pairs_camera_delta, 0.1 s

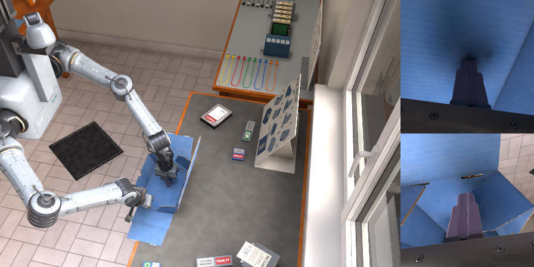R -231 295 1753, 15 27 95, -97 -16 20, 0. L -144 230 1869, 5 71 70, 97 14 -21, 0. Base. Camera 2310, 0 -67 -74

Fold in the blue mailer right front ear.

R: position x=-6 y=-13 z=+20 rotation rx=-3.0 ry=-1.5 rz=+1.3 | L: position x=-1 y=+6 z=+6 rotation rx=-0.6 ry=+0.1 rz=+0.1 | base forward=+0 left=+0 turn_left=+0.0
